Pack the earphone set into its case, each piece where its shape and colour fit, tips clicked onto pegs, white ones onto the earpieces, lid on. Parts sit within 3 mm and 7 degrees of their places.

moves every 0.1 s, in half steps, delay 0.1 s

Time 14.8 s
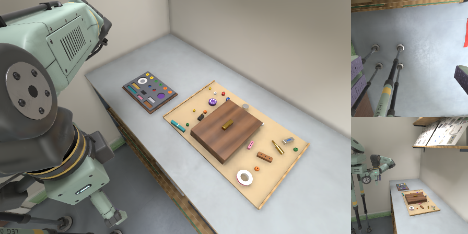C554 R465583270500600500559500419120e445550353

hold
R499494506500498500500
R496486514500496500500
R489484537500490500500
R480488568500480500500
R475496587500474500500
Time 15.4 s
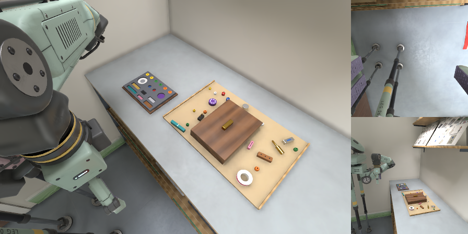C554 R463581276500600500564500423120e442550356

R475504589500474500500
R479512574502480502500
R485516546502488502500
R493514523502494500500
R499506508500496500500
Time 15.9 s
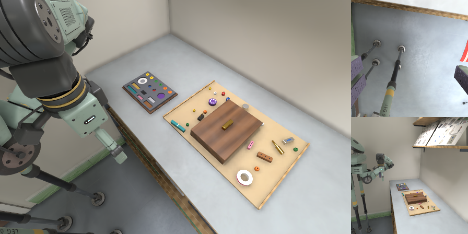C554 R458583294500600500576500435120e426557371

hold
R500500500
hold
B501498500
B504494500
B508487500
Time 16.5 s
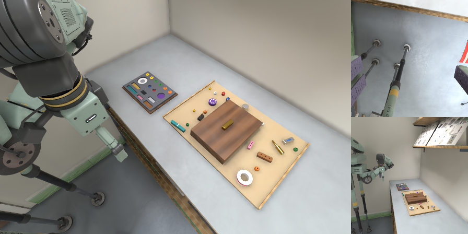C554 R458583294500600500577500436120e426557371

B512481500
B516475500
B519470500
B521465500
B523463500
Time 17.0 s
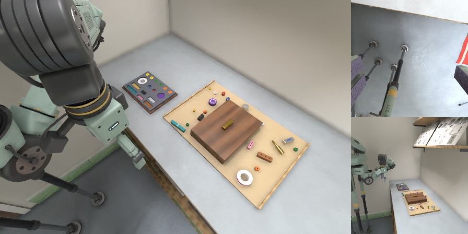C554 R472583289500600500577500436120e442557364

B525460500
B527458500
B527457500
B525459500
B524461500
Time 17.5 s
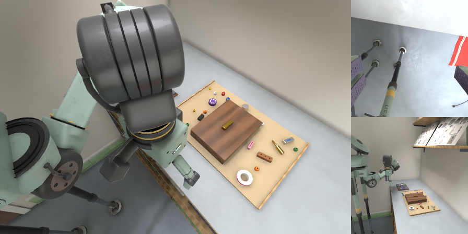C554 R496583279500600500577500436120e466557355

B523463500
B522466500
B519470500
B515476500
B511481500
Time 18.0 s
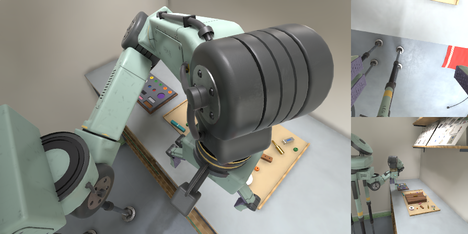C554 R514583272500600500577500436120e482557348

B508488500
B504494500
hold
hold
hold
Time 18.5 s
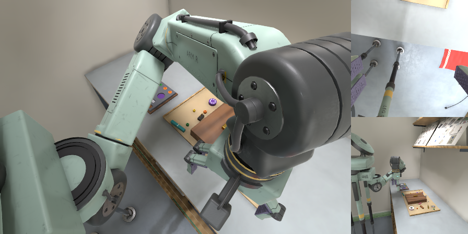C554 R520583269500600500577500436120e488557346

hold
R501504508500496500460
R500508516500490500460
R497516532500482500460
R497522546500474500460
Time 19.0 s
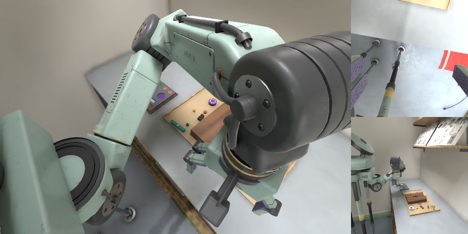C554 R520584271500600500580500440110e485559348

R495528558500468500460e419502528
R495532564500464500460e407496525
R493532564500464500460e418508522
R493532564500464500460
R491532563500462500460e425516515
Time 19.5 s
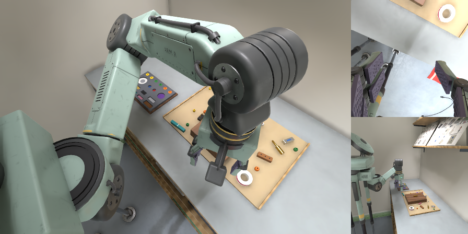C554 R519592287500600499594500467065e464562355

R489532563502462500463e413494503
R487532563502464500500e415494500
R484534564502464500500
R485534562500462500500
R483534560500462500500
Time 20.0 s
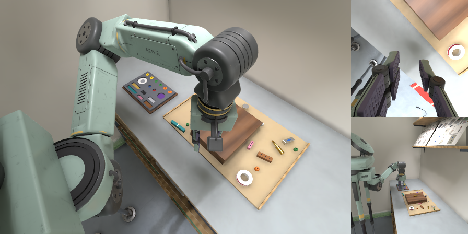C554 R516600302500600500600500497025e447563356

R481536562500462500500
R479536562502464500500e436516493
R479536560502464500500e430490480
R477536561502462500500e429480473
R475536559502462500500
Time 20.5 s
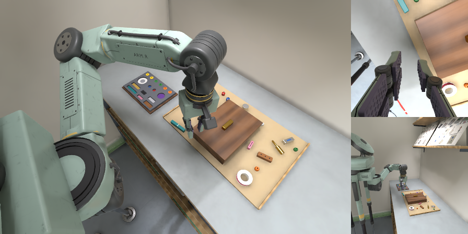C554 R510611320500600499594500534024e426566352

R473538559500462500500
R473540561500464498500
R473540559502464498500
R472542554502466500500
R475540545500470500500
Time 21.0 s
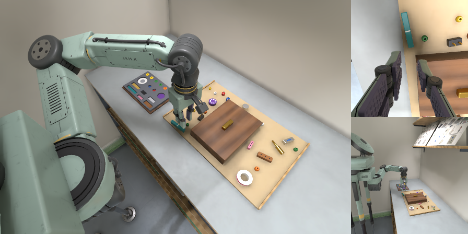C554 R503621336500600500577500564024e413571349

R481532532500480500500
R489524519502488500500
R495512507e495496495
hold
R500500500500500500500
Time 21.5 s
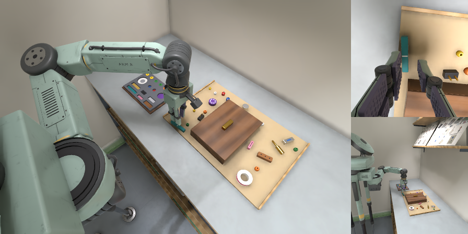C554 R500628342500600500568500574024e409574347

hold
R500502498
R499508496
R497516493
R495526493500498500500
R495534493
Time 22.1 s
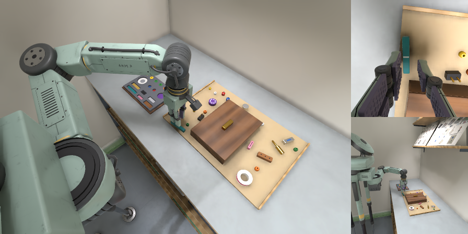C554 R499630341500600500567500574024e409575347

R497534495
R498528498
R500520500
R500512500
hold
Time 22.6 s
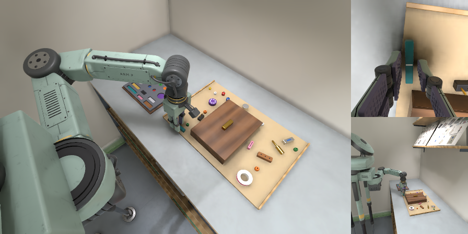C554 R498638340500600500567500574024e408578348

hold
R500500500500500500476
hold
hold
hold
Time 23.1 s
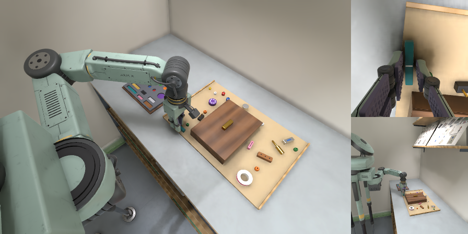C554 R498638340500600500567500574015e408578348

hold
hold
hold
hold
hold
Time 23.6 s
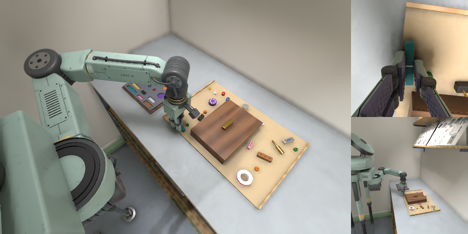C554 R498638340500600500567500574011e408578348

hold
R500488500
R498474502
R488464510
R474460524
R453464546500502500500e454492469
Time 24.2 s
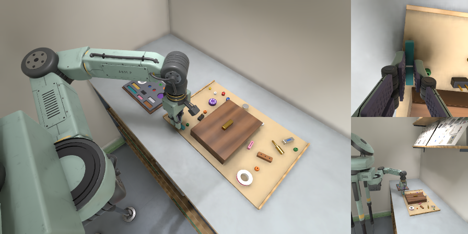C554 R497632342500600500567500574011e405576346

R434468563500504500500e441500459
R422474573e438506454
R420480577500504502500
R420486577502504502500
R420490577502504502500
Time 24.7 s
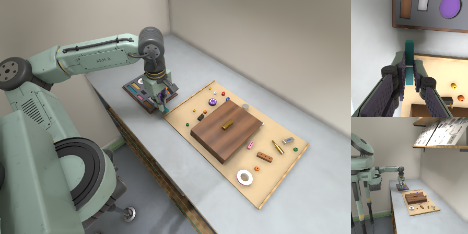C554 R478625359500600499569500572011e391579335

R420492575e467486463
R418494579500504500500e471470461
R420498577502504500500e478484470
R422502577502504500500e486502484
R427508570
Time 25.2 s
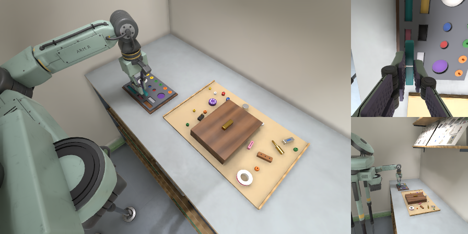C554 R457623379501600499572500570011e384577327

R434512561502502502500
R455518542502502502500
R476518525
R492512511
hold
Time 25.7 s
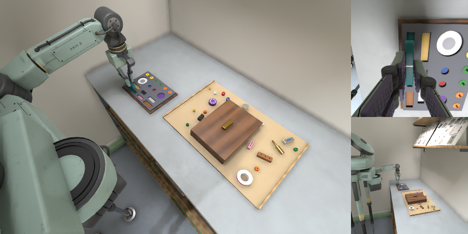C554 R444627391500600500573500569011e383580327

hold
hold
R500510500500502500500
R502522500
R502530500
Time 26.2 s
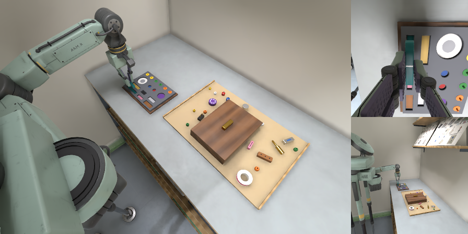C554 R444628391500600500573500568011e383581327

R502530500e498510500
R500518502
hold
R500500500
hold
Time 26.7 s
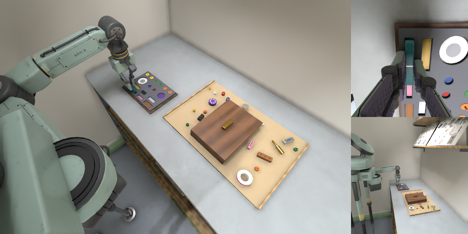C554 R445633392500600500573500568011e383583327

hold
R500506500
R500512500500502500500
R500514500
R500512500
R500512500
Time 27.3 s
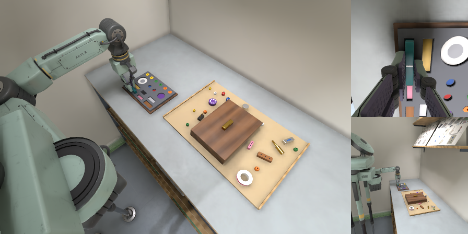C554 R445636392500600500574500567011e383584327

R500510500
R500506500
hold
R500502500
hold
R500502500500500500510
R500502500500500500505
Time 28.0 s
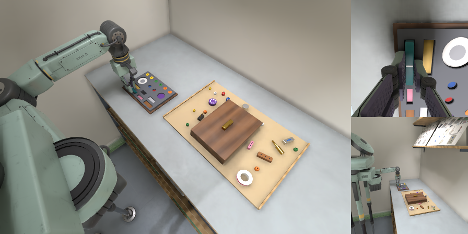C554 R445637392500600500574500567011e382585327

hold
hold
R500498500
R500488500
R502476498
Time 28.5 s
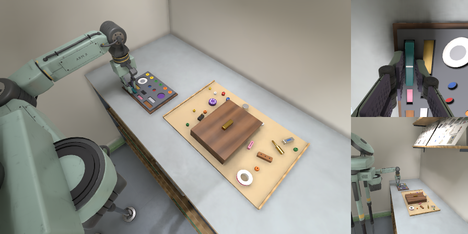C554 R445637391500600500574500567016e382585327

R511468492
R527466484500498500530e506478503
R553468467500496500500e513474510
R575466455500496500500e521474519
R587472446500496500500e527476524
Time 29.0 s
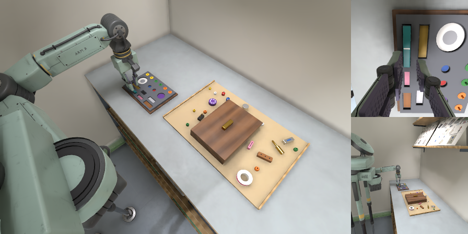C554 R453629387500600500573500569027e385579329

R593474443500496500500e534472529
R593478443498496500500e536476532
R596480439498496500500e545476537
R594484441498496498500e551478538
R593486443500496498500e557478539
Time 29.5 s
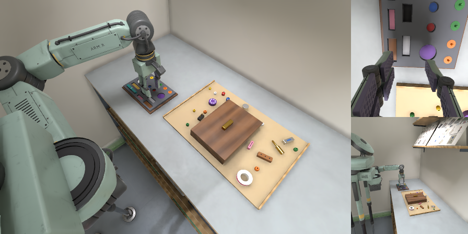C554 R477623371499600500570500571046e396572338

R596486441500496498500e565476540
R596488441500494500500e569474539
R596490441498494500500e575472537
R596492441498496498500e580474534
R596492441498496498500
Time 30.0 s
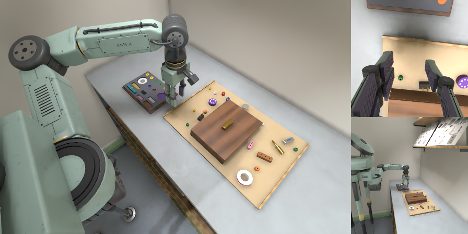C554 R500619357499600501567500574046e411566346

R594494441500496500500
R596496441500496500500
R596498441500496498500e599478517
R596500441500496498500e600480511
R596502441500496498500e602484505
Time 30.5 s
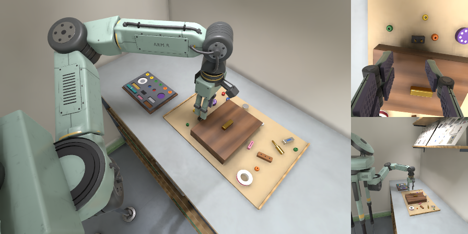C554 R526618342499600500564500577046e436560353

R596506441498496498500e605490501
R593510443498494498500
R596516441500494498500
R589524444
R582536449500498498500
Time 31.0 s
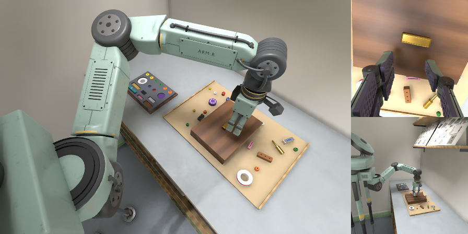C554 R551620326500600500560500580046e465558353

R564544461500496498500e573516486
R538542477e542514492
R516532490e518514499
R504518499e502508502
hold
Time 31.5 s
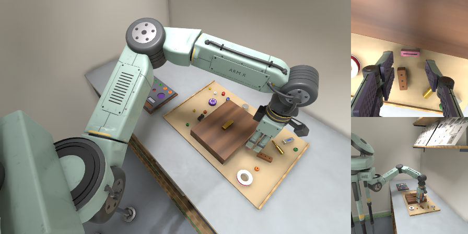C554 R565630317500600500558500581046e482562350

hold
hold
hold
R500514502500504500500
R500526502500508500500
R500532500500508500500
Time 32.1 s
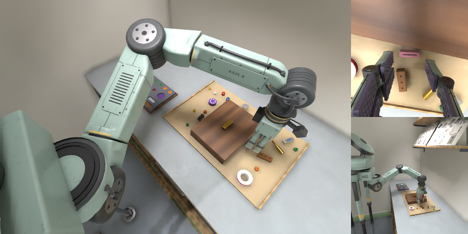C554 R565632318500600500560499580046e481564351

R500530500
R500522500
R500512500
hold
hold
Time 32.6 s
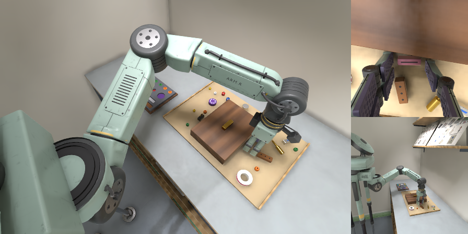C554 R565638317500600500562500578046e482566352

R500500502500500500460
R500500502500500500460
R500500500500500500460
R500500500500500500460
R500500500500500500465
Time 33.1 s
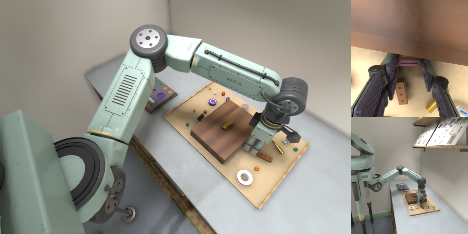C554 R565638318500600500562499578034e482566352

hold
hold
hold
hold
hold
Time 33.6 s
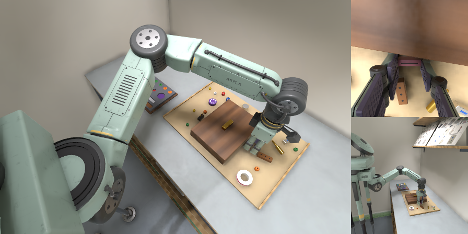C554 R565638318500600500562499578033e482566352

R500488500
R500472500
R500450500e495476493
R496436501500502502500e491466491
R483438508500508502500e476470496
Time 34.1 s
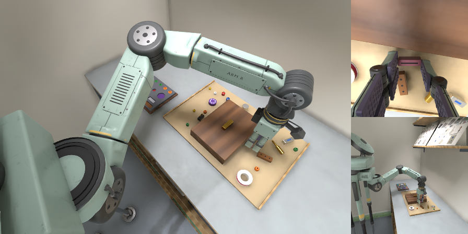C554 R565631318501600500562499578033e481564351

R465450519500516500500e459480504
R445464532498524500500e435492515
R427474542500532500500
R419486545500536502500
R419494545500538502500
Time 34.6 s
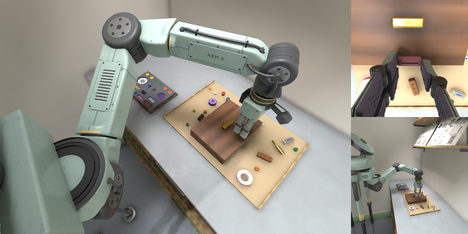C554 R552620325501600500577499564033e468559353

R416498546500538502500e411518511
R416500546500538502500e410518507
R419502545500536502500e413522503
R418504547500538502500e411526499
R416506546500538502500
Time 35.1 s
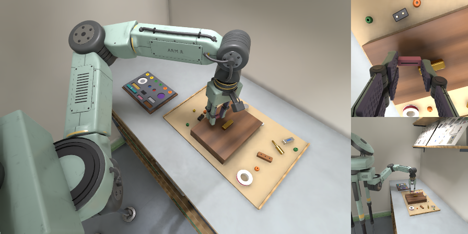C554 R527619338501600500595499530033e439566356

R416506546500536502500
R418506547500536500500
R418508547500538500500e418532480
R416510546502538502500
R419510545502536502500e425524471
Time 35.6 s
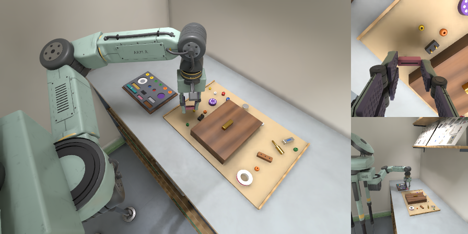C554 R508621349501600500600499500033e420574353

R418512547500536502500e423502460
R418512547500538502500e428498457
R416512546500538500500e433514458
R419514545500536500500e438512456
R418516547502538500500e444498453
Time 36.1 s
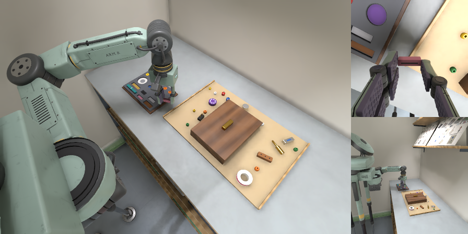C554 R483625363501600499593499463033e397579340

R418516547502538502500e452506458
R416518546502538500500e454520459
R419520545500536500500
R425522542500534502500
R436522537502530502500
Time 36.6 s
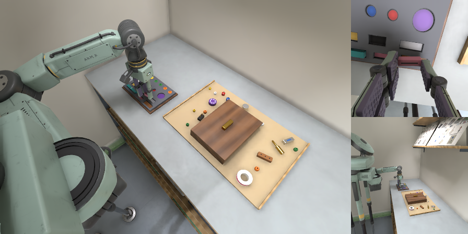C554 R463629374501600499577499437033e386582331

R454522526502522500500
R472518514500512500500
R489510506
R498504502500502502500
hold
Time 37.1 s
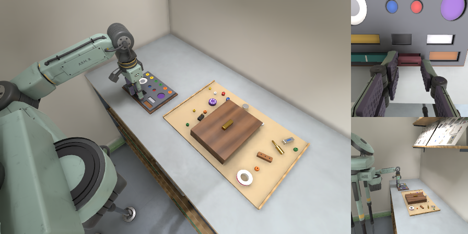C554 R455633378500600499568499427033e382588327

hold
R500506502
R500512502
R502514500502498498500
R502512500
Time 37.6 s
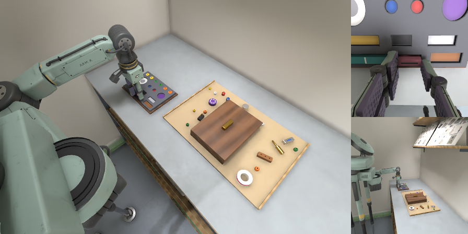C554 R455635379500600500568500427033e382589327

R500510500500500500500
R500512500e500498500
hold
hold
R500502500
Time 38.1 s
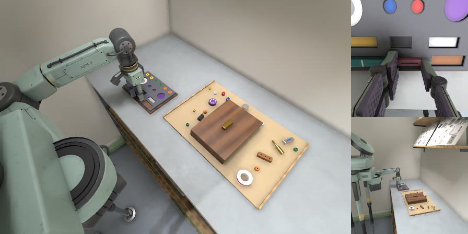C554 R455637378500600500568500427033e382589327

hold
R500502500500500500510
R500502500500500500505
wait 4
R500498500
R500486500
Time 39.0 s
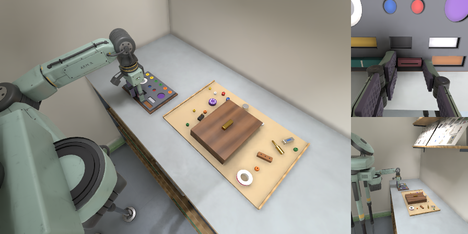C554 R455637379500600500568500427038e382589327

R502474500500502500500
R511468496500508500500
R524466489500514500497
R541470482500524500497e518470517
R554476478500534500500e522452517
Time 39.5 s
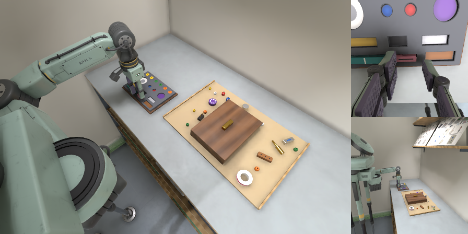C554 R458630377500600500562500422035e384584329

R558482474500538500500e527460522
R560486475500538500500e532478529
R558490476500536500500e532494531
R558492474500538500500e534496531
R561494473500540500500e537500534
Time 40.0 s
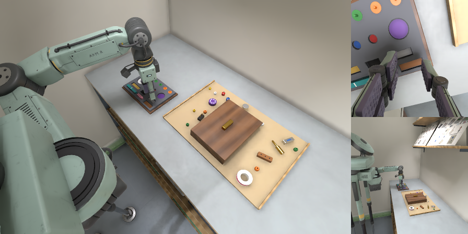C554 R474626371500600500532500405035e393578336

R560494475500538500500e539500534
R560496475498536498500e540500532
R560498475498538498500e544496531
R560498475500538500500e544498531
R558498474500538500500
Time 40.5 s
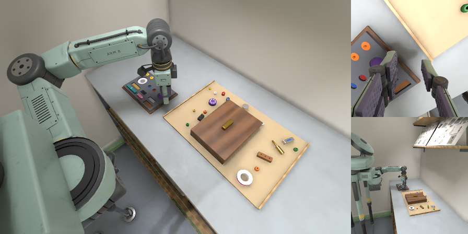C554 R490625364500600500497500400035e404578345

R561500473500538500500
R560502475500538500500
R560502475500538498500
R560504475500538498500e553500524
R560506475500538500500
